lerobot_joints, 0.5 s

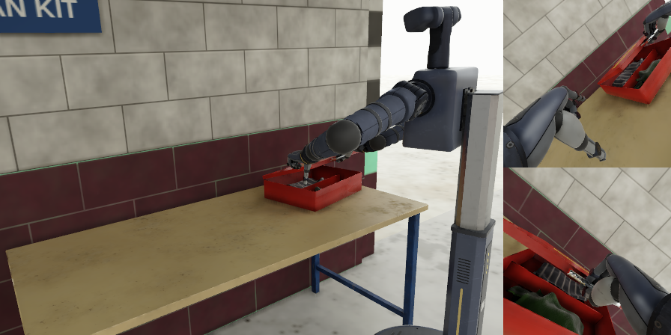R joints 43 51 -83 118 -24 -69 97, 538 -190 211, 56 -3 -83, 83 -4 56, 0, tips 14 40 124, 20 46 124, 4 42 121, -12 43 119, -27 49 109. L joints 26 79 -56 125 11 -17 58, 470 238 255, 38 -23 -90, -76 47 -44, 72, tips 15 12 123, 15 -105 124, 7 -44 74, -10 -40 67, -21 -39 60. Torso joints 872. Base. Camera -425 1528 697, 64 -72 -25, -75 -66 -4
{"right_j1.pos": 43.5, "right_j2.pos": 51.3, "right_j3.pos": -83.2, "right_j4.pos": 117.7, "right_j5.pos": -23.7, "right_j6.pos": -69.0, "right_j7.pos": 96.5, "right_grip.pos": 0, "right_thumb_x.pos": 14.0, "right_thumb_y.pos": 40.2, "right_thumb_z.pos": 123.7, "right_index_x.pos": 20.2, "right_index_y.pos": 46.4, "right_index_z.pos": 124.2, "right_middle_x.pos": 4.4, "right_middle_y.pos": 41.9, "right_middle_z.pos": 121.2, "right_ring_x.pos": -11.9, "right_ring_y.pos": 43.5, "right_ring_z.pos": 119.4, "right_little_x.pos": -26.8, "right_little_y.pos": 49.5, "right_little_z.pos": 108.8, "left_j1.pos": 26.1, "left_j2.pos": 78.8, "left_j3.pos": -56.2, "left_j4.pos": 125.0, "left_j5.pos": 11.1, "left_j6.pos": -17.0, "left_j7.pos": 58.4, "left_grip.pos": 75, "left_thumb_x.pos": 14.7, "left_thumb_y.pos": 12.3, "left_thumb_z.pos": 122.9, "left_index_x.pos": 14.7, "left_index_y.pos": -105.3, "left_index_z.pos": 123.8, "left_middle_x.pos": 6.6, "left_middle_y.pos": -43.9, "left_middle_z.pos": 74.4, "left_ring_x.pos": -9.8, "left_ring_y.pos": -40.3, "left_ring_z.pos": 66.5, "left_little_x.pos": -20.9, "left_little_y.pos": -39.0, "left_little_z.pos": 59.8, "t1.pos": 871.9, "forward.pos": 0.0, "left.pos": 0.0, "turn_left.pos": 0.0}

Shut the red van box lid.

{"right_j1.pos": 42.7, "right_j2.pos": 52.0, "right_j3.pos": -83.1, "right_j4.pos": 118.5, "right_j5.pos": -24.0, "right_j6.pos": -69.2, "right_j7.pos": 96.5, "right_grip.pos": 0, "right_thumb_x.pos": 19.1, "right_thumb_y.pos": 69.8, "right_thumb_z.pos": 109.5, "right_index_x.pos": 19.3, "right_index_y.pos": 32.3, "right_index_z.pos": 117.1, "right_middle_x.pos": 4.4, "right_middle_y.pos": 41.8, "right_middle_z.pos": 121.1, "right_ring_x.pos": -12.0, "right_ring_y.pos": 43.9, "right_ring_z.pos": 119.8, "right_little_x.pos": -27.8, "right_little_y.pos": 49.7, "right_little_z.pos": 108.3, "left_j1.pos": 26.2, "left_j2.pos": 78.8, "left_j3.pos": -56.3, "left_j4.pos": 125.0, "left_j5.pos": 11.2, "left_j6.pos": -17.0, "left_j7.pos": 58.3, "left_grip.pos": 75, "left_thumb_x.pos": 14.8, "left_thumb_y.pos": 11.7, "left_thumb_z.pos": 123.1, "left_index_x.pos": 14.7, "left_index_y.pos": -104.9, "left_index_z.pos": 123.8, "left_middle_x.pos": 6.6, "left_middle_y.pos": -43.8, "left_middle_z.pos": 74.4, "left_ring_x.pos": -9.8, "left_ring_y.pos": -40.3, "left_ring_z.pos": 66.7, "left_little_x.pos": -20.6, "left_little_y.pos": -39.0, "left_little_z.pos": 59.9, "t1.pos": 871.9, "forward.pos": 0.0, "left.pos": 0.0, "turn_left.pos": 0.0}
